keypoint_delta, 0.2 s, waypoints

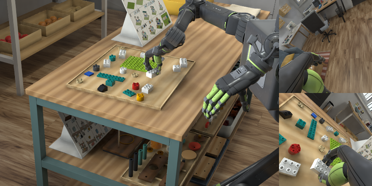R 100 845 1725, 9 99 10, -75 0 66, 26, tips 16 27 124, 23 68 125, 6 68 125, -10 43 56, -22 42 51. L 269 619 1039, 0 100 0, 98 0 19, 96, tips 15 12 123, 21 -106 124, 4 -106 125, -13 -107 122, -28 -104 102. Base. Camera 912, 2 49 87, 100 -4 0

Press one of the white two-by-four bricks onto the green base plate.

R495502518489500504518500491t503530489i498484495m500484494r500499500l501500501 L500500500 B500500500
